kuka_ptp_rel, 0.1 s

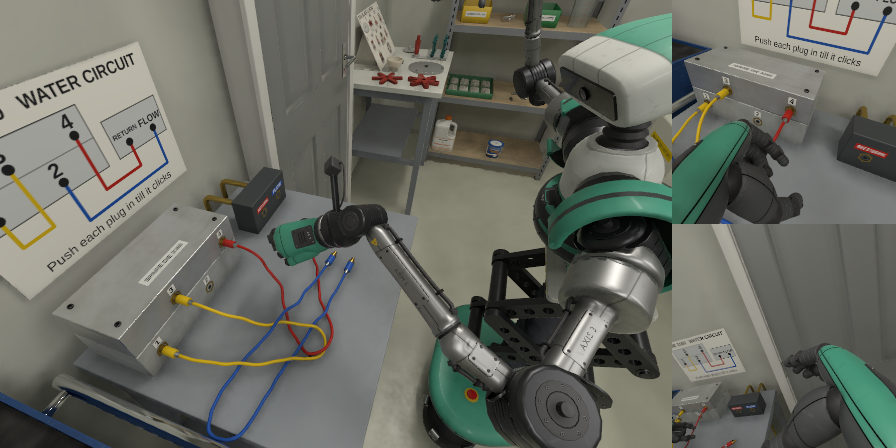R joints 96 64 -18 103 -82 84 -112, 446 -248 470, 24 82 -52, 97 -16 18, 96, tips 15 -12 123, 21 106 124, 4 106 125, -13 107 122, -28 104 102. L joints 57 72 -34 110 53 -63 93, 615 322 118, 45 -49 -75, -72 -69 2, 21, tips 15 -22 124, 15 -71 126, 7 -44 74, -10 -40 66, -22 -39 60. Torso joints 189. Base. Camera 325 718 603, 31 -66 -68, -91 -41 -1

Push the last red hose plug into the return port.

R: PTP_REL {A1 0.06, A2 -0.02, A3 -0.02, A4 -0.01, A5 -0.01, A6 0.03, A7 0.02}
L: PTP_REL {A1 -0.51, A2 -0.52, A3 -1.56, A4 0.94, A5 -0.18, A6 2.21, A7 -1.35}
L: GRIP(20.9)
